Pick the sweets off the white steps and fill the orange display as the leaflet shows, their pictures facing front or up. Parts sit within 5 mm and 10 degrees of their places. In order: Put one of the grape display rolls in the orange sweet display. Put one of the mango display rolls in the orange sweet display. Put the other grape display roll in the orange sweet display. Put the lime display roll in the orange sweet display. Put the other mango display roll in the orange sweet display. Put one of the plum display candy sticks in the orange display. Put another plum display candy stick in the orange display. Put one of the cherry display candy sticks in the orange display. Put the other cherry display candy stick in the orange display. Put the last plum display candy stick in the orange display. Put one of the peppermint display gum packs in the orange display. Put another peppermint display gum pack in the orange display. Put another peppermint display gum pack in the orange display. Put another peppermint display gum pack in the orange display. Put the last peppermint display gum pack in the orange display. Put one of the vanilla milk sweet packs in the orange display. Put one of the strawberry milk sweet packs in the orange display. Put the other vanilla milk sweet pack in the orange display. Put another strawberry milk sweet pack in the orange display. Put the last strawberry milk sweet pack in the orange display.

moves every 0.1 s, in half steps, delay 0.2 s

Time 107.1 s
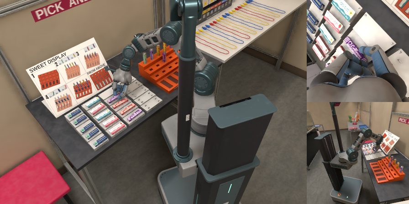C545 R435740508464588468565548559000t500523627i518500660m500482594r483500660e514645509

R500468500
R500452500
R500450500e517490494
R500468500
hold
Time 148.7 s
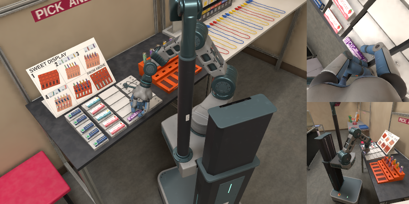C545 R463745478466588466562548562000t500523627i524500658m500482594r477500658e537641491

Ri492500500r507500499
Ri492500500r511500498
Ri490500498r512500496
Rr515500494
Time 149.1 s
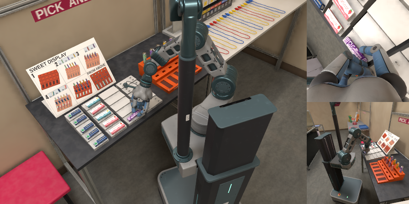C545 R463745478466588466562548562000t500523627i519500659m500482594r482500659e537641491

Rr517500492
Rr516500492
Rr515500492
hold
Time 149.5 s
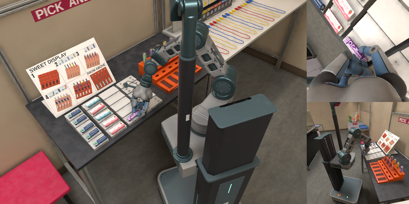C545 R463745479466588466562548562000t500523627i519500661m500482594r483500660e538641491

hold
R500488500
R500470500
R498454499r503500498
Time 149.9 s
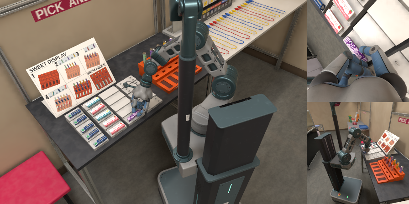C545 R463744478466588466562548562000t500523627i519500661m500482594r484500660e538641491

R500450500r504500497
R500466500r505500496
Rr508500495
Ri491500497r512500493
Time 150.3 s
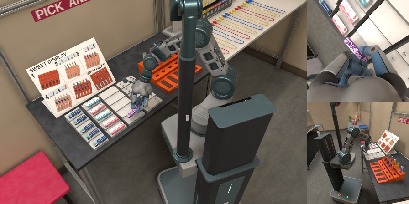C545 R463736478466588466562548562000t500523627i518500661m500482594r482500659e541638490

Rr515500492
hold
R506496507502498501500
R514490519506494500500
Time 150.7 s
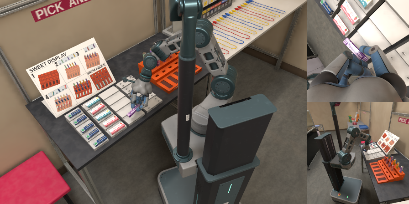C545 R463735478466588466562548562000t500523627i520500662m500482594r484500657e542638490

R529486535512488503500
R543484554520482504500
R555484567525478503500
R560484576529478503500
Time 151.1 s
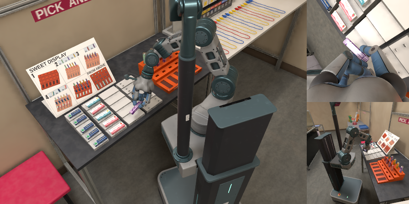C545 R467733484467589470557545569000t500523627i521500663m500482594r485500657e545636490

R559484579529476503500
R558484581529476503500
R557484583529476503500
R557486585531476504500
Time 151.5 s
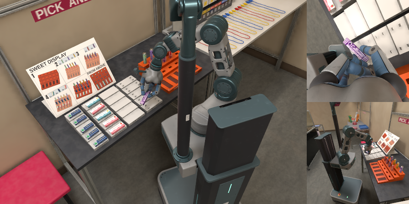C545 R480730500468593482543531585000t500523627i521500663m500482594r485500657e555633487

R557486585531476504500
R554484586531476504500
R551484587529476503500
R551484589529476503500
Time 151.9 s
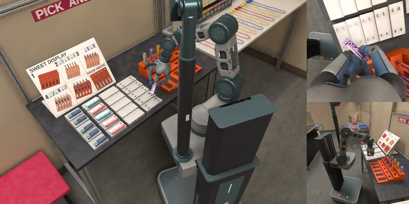C545 R491727518467594497527513596000t500523627i521500663m500482594r485500657e564632485

R551486589530476506500
R549486588530476506500
R548484590531476504500
R545486591529476503500
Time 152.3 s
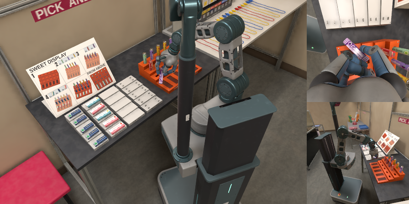C545 R502724537462592510509493599000t500523627i521500663m500482594r485500657e570631484

R545486591529476503500
R545486591531476504500e518518520
R543486592530476506500e520522525
R544486591530476506500e518520535
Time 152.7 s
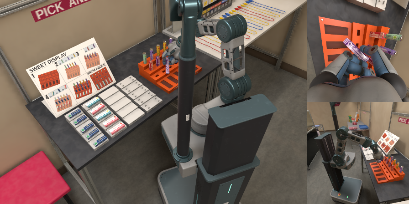C545 R511721556457588522492472596000t500523627i521500663m500482594r485500657e573632487

R539486595530476506500
R537486597530476506500
R535486596530476506500
R532488597530476506500
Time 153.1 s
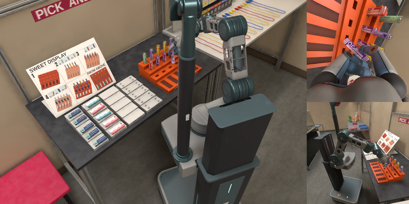C545 R519718576450580531477453585000t500523627i521500663m500482594r485500657e576636494

R528492593528476505500
R525498583526480504500
R516508562520486504500
R506518535
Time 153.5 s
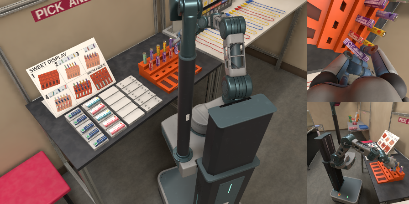C545 R525715595441572537465436569000t500523627i521500663m500482594r485500657e580643507

R497520514504498501500
R496514505
hold
hold
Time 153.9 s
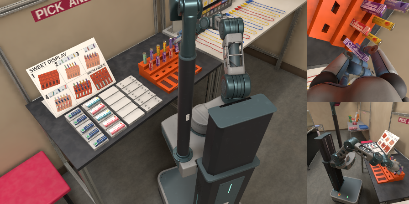C545 R526718602438568539463431562000t500523627i521500663m500482594r485500657e581648514

hold
hold
R500502500
hold
hold
